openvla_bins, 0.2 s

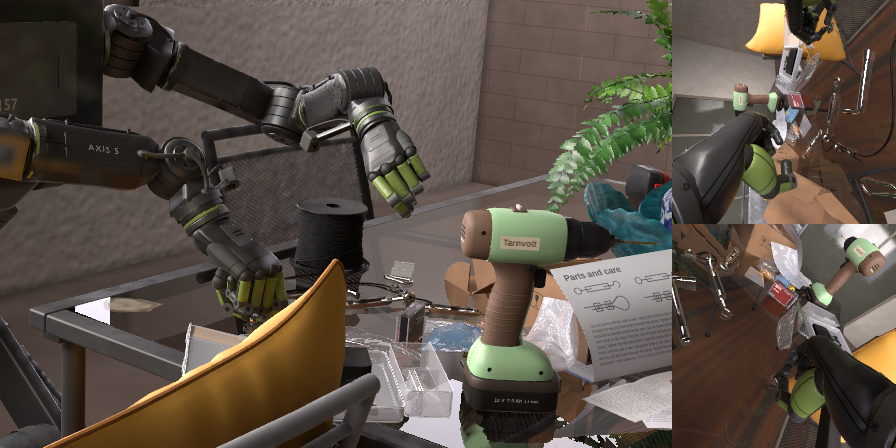R -108 129 1433, -2 98 21, 90 12 -42, 0, tips 18 37 106, 19 54 108, 6 44 64, -10 41 58, -21 41 52. L 109 -11 1588, 53 84 6, 16 -17 97, 13, tips 17 -27 106, 17 -67 107, 7 -43 74, -10 -40 66, -21 -40 59. Camera 481, 7 -97 -24

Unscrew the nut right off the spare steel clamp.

129 128 129 133 64 112 0 128 128 128 128 128 128 128 129 128 128 128 128 128 128 128 128 128 128 128 128 128 36 128 128 128 128 128 128 128 128 128 128 128 128 128 128 128
